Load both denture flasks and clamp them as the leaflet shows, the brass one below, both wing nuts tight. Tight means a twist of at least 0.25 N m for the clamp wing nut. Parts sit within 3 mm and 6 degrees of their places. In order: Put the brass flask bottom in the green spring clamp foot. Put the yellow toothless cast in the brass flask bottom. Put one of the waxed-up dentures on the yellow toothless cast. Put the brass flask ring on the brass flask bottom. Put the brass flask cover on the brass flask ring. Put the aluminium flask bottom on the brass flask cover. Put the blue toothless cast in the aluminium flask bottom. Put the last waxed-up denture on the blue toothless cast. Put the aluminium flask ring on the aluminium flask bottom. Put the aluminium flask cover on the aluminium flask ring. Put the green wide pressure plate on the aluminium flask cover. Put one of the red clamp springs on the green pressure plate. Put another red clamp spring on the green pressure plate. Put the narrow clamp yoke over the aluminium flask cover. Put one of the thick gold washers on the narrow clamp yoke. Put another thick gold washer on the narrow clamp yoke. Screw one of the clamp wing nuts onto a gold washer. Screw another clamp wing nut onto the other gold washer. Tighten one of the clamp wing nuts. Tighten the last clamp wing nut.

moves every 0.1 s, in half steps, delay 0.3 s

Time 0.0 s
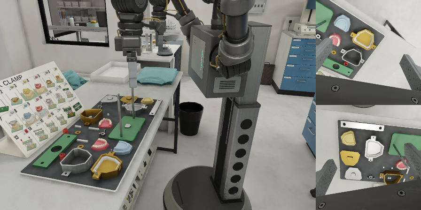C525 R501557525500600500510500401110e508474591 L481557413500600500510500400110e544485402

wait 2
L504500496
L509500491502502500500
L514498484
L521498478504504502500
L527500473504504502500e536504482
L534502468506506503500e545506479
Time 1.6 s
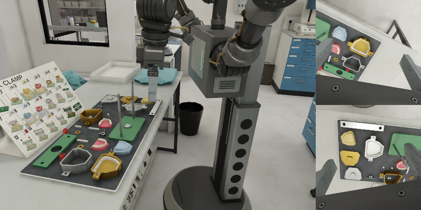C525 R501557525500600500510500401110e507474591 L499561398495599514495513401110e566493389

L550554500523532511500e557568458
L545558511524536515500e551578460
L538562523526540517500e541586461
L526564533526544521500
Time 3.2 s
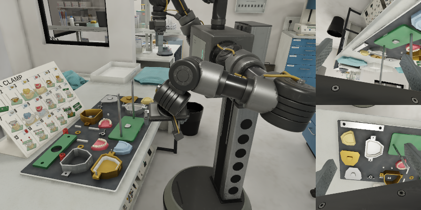C525 R501557525500600500510500401110e508474590 L503600428496571570400491503110e568556366

L473498579496572550500e403490519
L477496572492572549500e405476523
L482494564490570547500e410464528
L486490555489570545500e416452530
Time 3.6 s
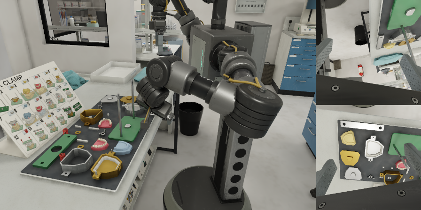C525 R501557525500600500510500401110e507474590 L496601446506572569425458551110e548558368

L488492547485568543500e421440537
L490494537483566540500e431430540
L491492527481564538500e441424541
L492492515480562534500e451420543
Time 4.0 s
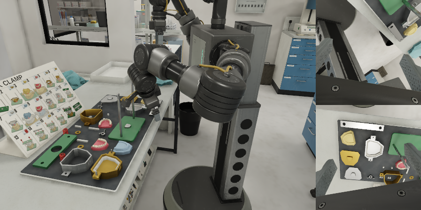C525 R501557525500600500510500401110e507474590 L493600457514581557473447581110e530549375

L491492507480556532500e465418542
L492490501479552528500e471420543
L493488495479548526500e479424544
L491488489477546521500e485426543
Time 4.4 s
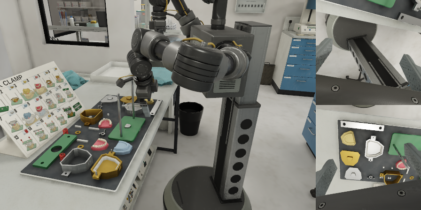C525 R501557525500600500510500401110e507474590 L491598461514591540522458588110e520533383

L492486485478542518500e489430543
L492486481478536516500e495434540
L492486481480532514500e502438536
L492486479482528512500e504448533
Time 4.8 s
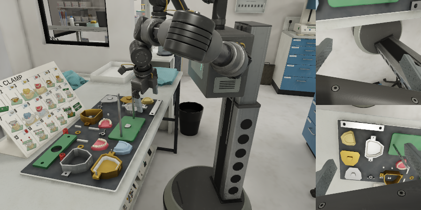C525 R501557525500600500510500401110e508474590 L490596459509597522555477580110e517518391

L494486481483524510500e505454529
L496488483485520508500e505460525
L496490485487516507500e505466523
L497492488492512503500e506476517
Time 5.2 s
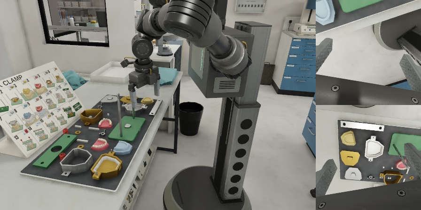C525 R501557525500600500510500401110e507474590 L488593455503600508572492569110e517508398

L497494492494508503500e505482513
L499496494496504502500
hold
hold
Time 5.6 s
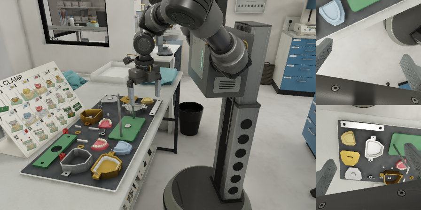C525 R501557525500600500510500401110e507474590 L488591452500600501578499563110e518502401

hold
B500500502
B500500507
B500500515
B500500523
